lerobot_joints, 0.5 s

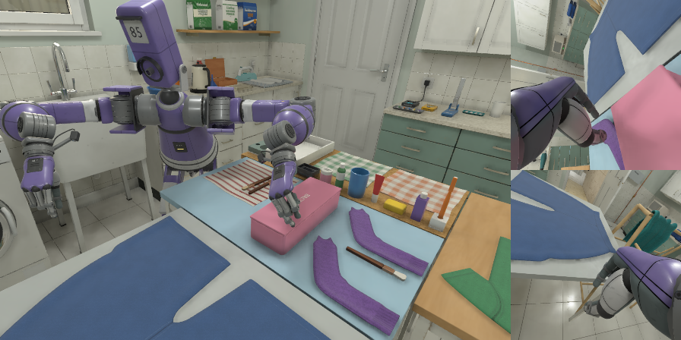R joints 132 64 -88 112 75 -61 38, 569 -209 102, 3 7 -100, 96 27 5, 17, tips 15 24 125, 15 69 126, 7 43 74, -10 40 66. L joints 150 74 -112 103 61 -51 3, 613 407 111, 29 47 -83, -89 46 -5, 13, tips 14 -27 125, 15 -67 126, 6 -43 74, -10 -41 66. Torso joints 271. Base. Camera 1209 284 542, -89 3 -45, 2 100 3
{"right_j1.pos": 132.1, "right_j2.pos": 63.9, "right_j3.pos": -87.9, "right_j4.pos": 112.1, "right_j5.pos": 74.7, "right_j6.pos": -61.4, "right_j7.pos": 38.3, "right_grip.pos": 18, "right_thumb_x.pos": 15.1, "right_thumb_y.pos": 24.1, "right_thumb_z.pos": 124.7, "right_index_x.pos": 15.3, "right_index_y.pos": 69.3, "right_index_z.pos": 125.9, "right_middle_x.pos": 6.6, "right_middle_y.pos": 42.9, "right_middle_z.pos": 73.8, "right_ring_x.pos": -10.1, "right_ring_y.pos": 39.9, "right_ring_z.pos": 65.5, "left_j1.pos": 150.2, "left_j2.pos": 73.5, "left_j3.pos": -112.4, "left_j4.pos": 102.8, "left_j5.pos": 61.4, "left_j6.pos": -50.7, "left_j7.pos": 3.2, "left_grip.pos": 13, "left_thumb_x.pos": 14.4, "left_thumb_y.pos": -27.2, "left_thumb_z.pos": 124.6, "left_index_x.pos": 15.1, "left_index_y.pos": -66.9, "left_index_z.pos": 125.7, "left_middle_x.pos": 6.2, "left_middle_y.pos": -43.1, "left_middle_z.pos": 74.1, "left_ring_x.pos": -10.1, "left_ring_y.pos": -40.6, "left_ring_z.pos": 65.6, "t1.pos": 271.4, "forward.pos": 0.0, "left.pos": 0.0, "turn_left.pos": 0.0}

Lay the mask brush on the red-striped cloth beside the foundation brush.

{"right_j1.pos": 132.1, "right_j2.pos": 63.8, "right_j3.pos": -87.9, "right_j4.pos": 112.1, "right_j5.pos": 74.7, "right_j6.pos": -61.5, "right_j7.pos": 38.3, "right_grip.pos": 18, "right_thumb_x.pos": 15.2, "right_thumb_y.pos": 24.1, "right_thumb_z.pos": 124.7, "right_index_x.pos": 15.2, "right_index_y.pos": 69.2, "right_index_z.pos": 125.8, "right_middle_x.pos": 6.6, "right_middle_y.pos": 43.0, "right_middle_z.pos": 74.0, "right_ring_x.pos": -10.1, "right_ring_y.pos": 40.0, "right_ring_z.pos": 65.1, "left_j1.pos": 143.1, "left_j2.pos": 74.4, "left_j3.pos": -106.7, "left_j4.pos": 72.6, "left_j5.pos": 99.9, "left_j6.pos": -41.4, "left_j7.pos": -55.2, "left_grip.pos": 13, "left_thumb_x.pos": 14.4, "left_thumb_y.pos": -26.6, "left_thumb_z.pos": 124.6, "left_index_x.pos": 15.0, "left_index_y.pos": -66.5, "left_index_z.pos": 125.6, "left_middle_x.pos": 6.2, "left_middle_y.pos": -43.3, "left_middle_z.pos": 74.3, "left_ring_x.pos": -10.1, "left_ring_y.pos": -40.4, "left_ring_z.pos": 65.1, "t1.pos": 271.4, "forward.pos": -0.3, "left.pos": 0.0, "turn_left.pos": 0.0}
